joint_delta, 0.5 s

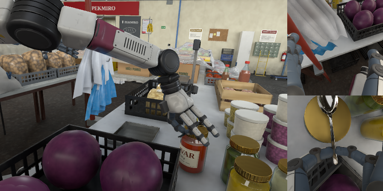R joints 101 38 48 47 105 53 -91, 719 -508 147, 32 -23 -92, 11 -95 28, 2, tips 0 -12 129, 23 91 138, 0 7 131, -23 90 139. L joints 139 58 43 144 50 11 -42, 407 58 338, 39 -80 -46, -92 -39 -11, 126, tips 0 76 145, 23 -74 147, 0 -74 147, -23 -74 147. Torso joints 284. Camera 348 -906 421, 45 85 -29, 89 -45 6

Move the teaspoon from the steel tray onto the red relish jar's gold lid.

R500500500500500500500514t500495500i500509493m500509499r500511492
